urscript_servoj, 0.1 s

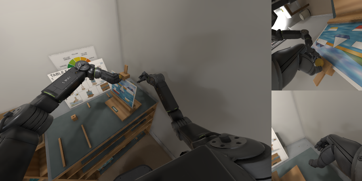R joints 26 21 -4 95 -157 60 -119, 653 -254 200, 47 57 -67, 78 -62 2, 39, tips 13 14 104, 18 65 106, 3 66 105, -11 66 102, -23 67 92. L joints 77 12 -70 54 -48 69 9, 604 -96 303, 41 -88 -25, 89 32 33, 9, tips 10 -24 104, 22 -53 106, 5 -38 52, -8 -36 47, -18 -35 43. Torso joints 776. Base. Head -20 45. Camera 129 -30 649, 66 -25 -71, -35 -94 0
servoj([0.4453, 0.3716, -0.0699, 1.6661, -2.7338, 1.0519, -2.0728]) # right
rq_move(130) # right
set_thumb([0.013, 0.014, 0.104]) # right
set_index([0.018, 0.065, 0.106]) # right
set_middle([0.003, 0.066, 0.105]) # right
set_ring([-0.011, 0.066, 0.102]) # right
set_little([-0.023, 0.067, 0.092]) # right
servoj([1.3365, 0.2082, -1.2303, 0.9407, -0.8366, 1.2059, 0.1494]) # left
rq_move(225) # left
set_thumb([0.010, -0.024, 0.104]) # left
set_index([0.022, -0.053, 0.106]) # left
set_middle([0.005, -0.038, 0.052]) # left
set_ring([-0.008, -0.036, 0.047]) # left
set_little([-0.018, -0.035, 0.043]) # left
set_torso([0.776])
set_base([0.000, 0.000, 0.0000])
set_head([-0.3573, 0.7850])

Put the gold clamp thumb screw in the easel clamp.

servoj([0.7865, 0.3325, -0.2146, 1.2759, -2.6737, 1.0728, -2.2271]) # right
set_thumb([0.013, 0.013, 0.105]) # right
set_index([0.017, 0.065, 0.106]) # right
set_little([-0.023, 0.068, 0.092]) # right
servoj([1.4159, 0.2490, -1.3287, 1.0902, -1.0458, 1.1246, 0.0294]) # left
rq_move(255) # left
set_thumb([0.021, -0.046, 0.096]) # left
set_index([0.016, -0.031, 0.096]) # left
set_ring([-0.008, -0.035, 0.047]) # left
set_torso([0.775])
set_base([0.000, 0.000, 0.0001])
